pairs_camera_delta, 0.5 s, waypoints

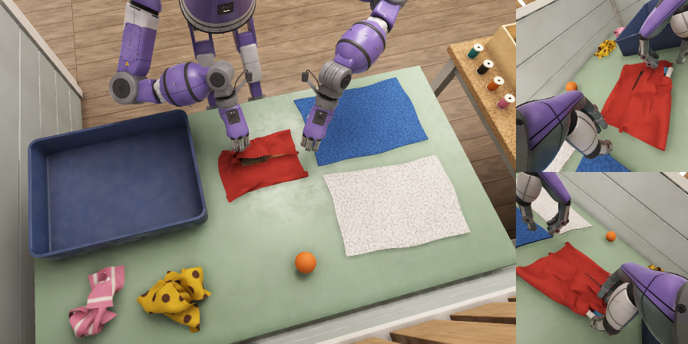R -55 -106 1092, 0 37 93, 33 88 -35, 33, tips 15 23 124, 21 71 125, 4 71 125, -13 71 122. L 158 -103 1083, -1 37 93, 35 -87 34, 21, tips 15 -29 125, 21 -65 126, 4 -65 126, -13 -65 122. Base. Camera 1040, 1 -37 -93

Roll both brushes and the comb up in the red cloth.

R: position x=-25 y=+20 z=+18 rotation rx=+0.0 ry=+5.0 rz=+12.1 grip=+1 thumb thumb_x=+0 thumb_y=+0 thumb_z=+0 index index_x=+0 index_y=+0 index_z=+0 middle middle_x=+0 middle_y=+0 middle_z=+0 ring ring_x=+0 ring_y=+0 ring_z=+0 | L: position x=-45 y=-34 z=+47 rotation rx=-0.2 ry=+3.8 rz=+9.1 thumb thumb_x=+0 thumb_y=+0 thumb_z=+0 index index_x=+0 index_y=+0 index_z=+0 middle middle_x=+0 middle_y=+0 middle_z=+0 | base forward=+0 left=+0 turn_left=+0.0
